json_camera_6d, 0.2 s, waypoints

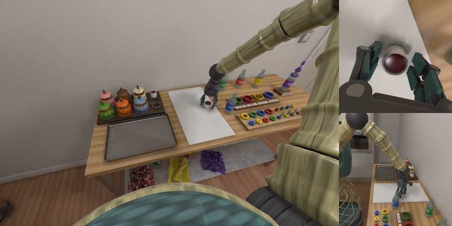R 259 -63 868, -1 71 71, 86 37 -36, 62. Base. Head -16 45. Camera 619, 0 -70 -71
{"arm": {"position": [0.259, -0.063, 0.868], "rotation": [0.514, -0.606, 0.608, 0.858, 0.369, -0.357], "gripper": 0.062}, "base": [0.000, 0.000, 0.000], "head": [-0.285, 0.791]}

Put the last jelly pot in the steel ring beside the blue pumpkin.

{"arm": {"position": [0.259, -0.063, 0.868], "rotation": [0.510, -0.606, 0.610, 0.860, 0.364, -0.358], "gripper": 0.039}, "base": [0.000, 0.000, 0.000], "head": [-0.282, 0.791]}
